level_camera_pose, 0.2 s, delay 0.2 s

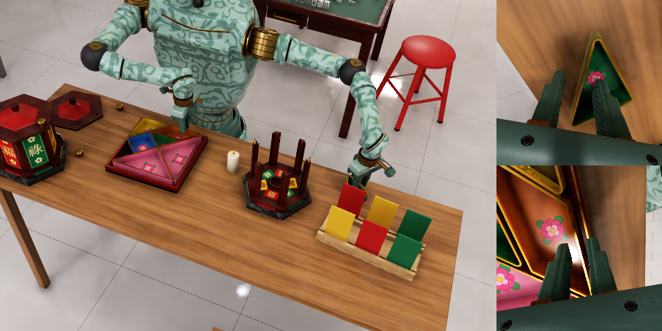R -159 1281 1366, -1 100 0, 34 0 94, 18. L 444 1299 1141, 0 100 1, -85 1 -53, 30. Base. Camera 1335, 4 73 68, 100 -5 0
R460820591499600500534500594018 L611825535500600501415501447030 B500500500

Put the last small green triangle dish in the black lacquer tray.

R445809595499600501534500594058 L611826535500600500415500447000
